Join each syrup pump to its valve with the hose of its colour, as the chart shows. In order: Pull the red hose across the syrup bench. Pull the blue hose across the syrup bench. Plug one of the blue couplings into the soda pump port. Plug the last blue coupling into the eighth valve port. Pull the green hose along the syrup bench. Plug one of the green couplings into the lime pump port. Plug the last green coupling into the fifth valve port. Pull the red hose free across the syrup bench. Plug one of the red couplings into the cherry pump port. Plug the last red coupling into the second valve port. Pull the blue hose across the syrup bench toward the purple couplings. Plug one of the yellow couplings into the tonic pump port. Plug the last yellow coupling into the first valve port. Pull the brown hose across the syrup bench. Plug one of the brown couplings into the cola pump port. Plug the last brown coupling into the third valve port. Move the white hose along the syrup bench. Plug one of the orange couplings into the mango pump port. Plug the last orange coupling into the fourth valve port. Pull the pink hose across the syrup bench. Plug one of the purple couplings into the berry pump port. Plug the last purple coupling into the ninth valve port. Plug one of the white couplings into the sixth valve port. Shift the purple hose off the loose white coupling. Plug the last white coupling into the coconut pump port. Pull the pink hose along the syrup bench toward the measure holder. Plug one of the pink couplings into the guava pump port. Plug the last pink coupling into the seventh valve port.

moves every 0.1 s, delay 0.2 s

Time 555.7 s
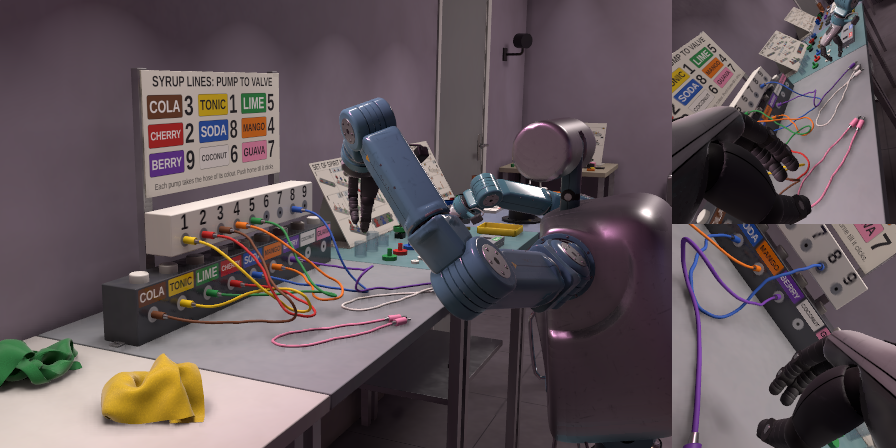C510 R562605744486597520409479535025t515527625i524566625m506566626e658580753 L511555577500598519516519403025t515473624i524433626m506433625e548565512

R516500498495526495500
R516500498494527496500
R516501498494527497500
R516503498494526497500
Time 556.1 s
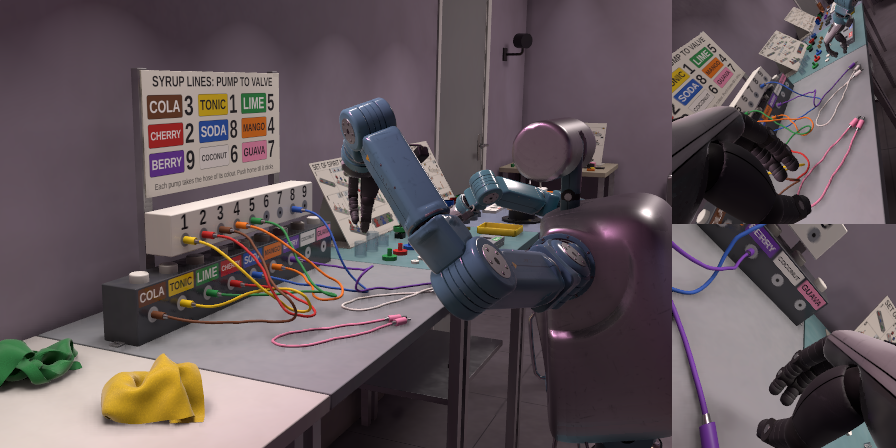C510 R569605743498599515427488568025t515527625i524566625m506566626e650580754 L511555577500598519516519403025t515473624i524433626m506433625e548565512

R513506498494524497500e485498500
R509508499495520498500e490493500
R504506499497511499500e495494500
R501502500
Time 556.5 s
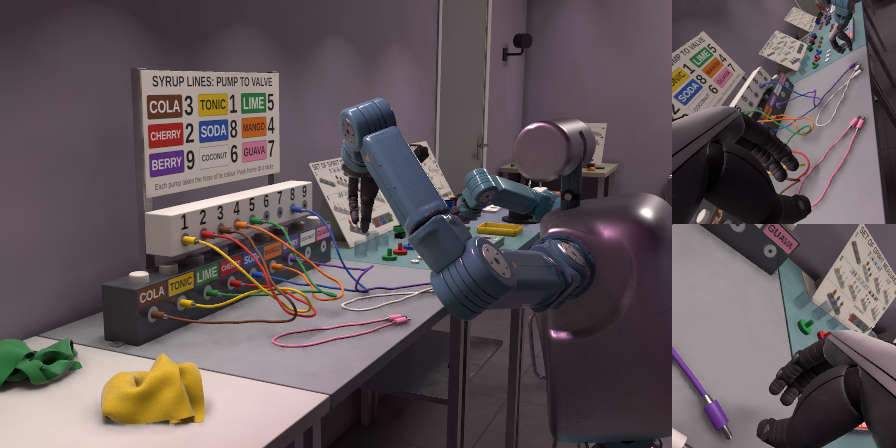C510 R575608742505600506455497589025t515527625i524566625m506566626e645579754 L511555577500598519516519403025t515473624i524433626m506433625e548565512

hold
R500500500500500500500
R500500500
R500500500500501500500
R496502497500504500500
R492504494500507500500e484497499
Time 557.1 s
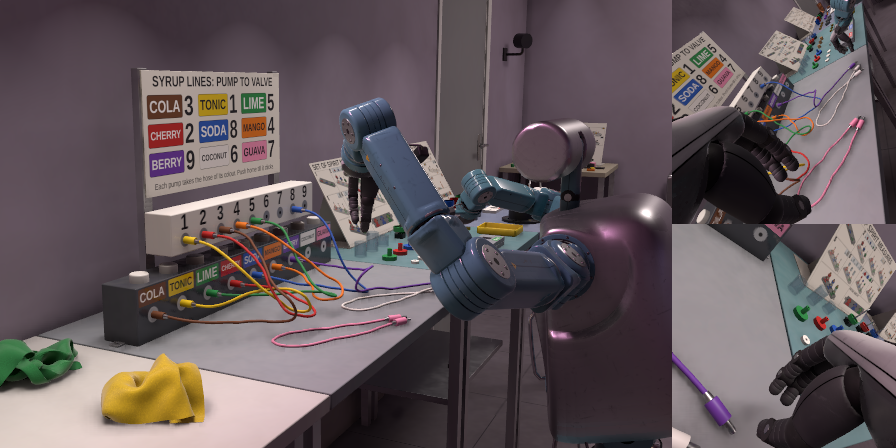C510 R576608742505600505457498591025t515527625i524566625m506566626e644578754 L511555577500598519516519403025t515473624i524433626m506433625e548565512

R488505492500510500500e479487498
R488505491500511500500e477481496
R489505491500511500500e479483496
R491504493500509500500e483486496
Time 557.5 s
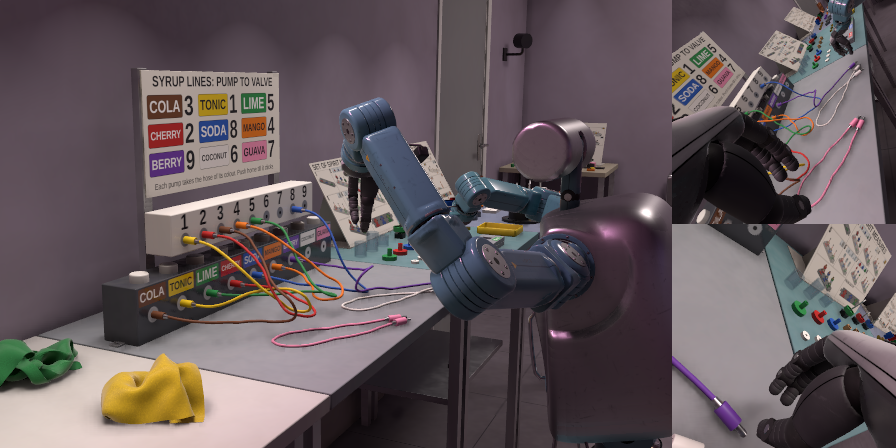C510 R572610739506600504468498595025t515527625i524566625m506566626e636574753 L511555577500598519516519403025t515473624i524433626m506433625e548565512

R494502496500505500500e489491497
R498501499
hold
hold
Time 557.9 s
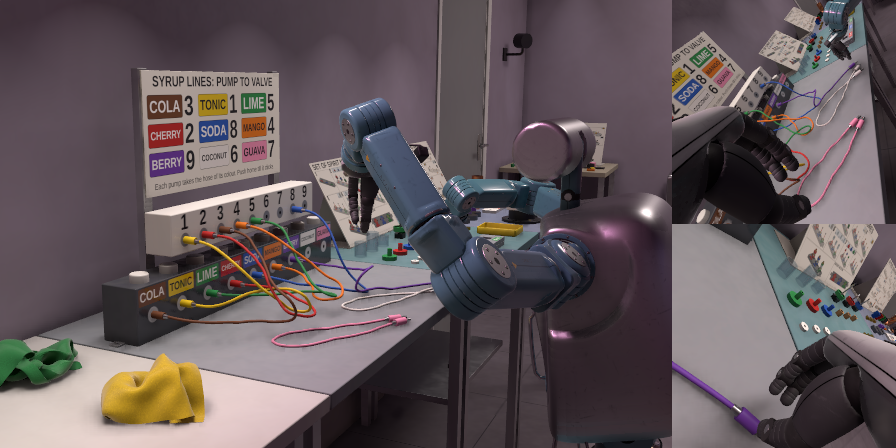C510 R569611737506600503479498598025t515527625i524566625m506566626e631570752 L511555577500598519516519403025t515473624i524433626m506433625e548565512

hold
hold
R499500500
hold
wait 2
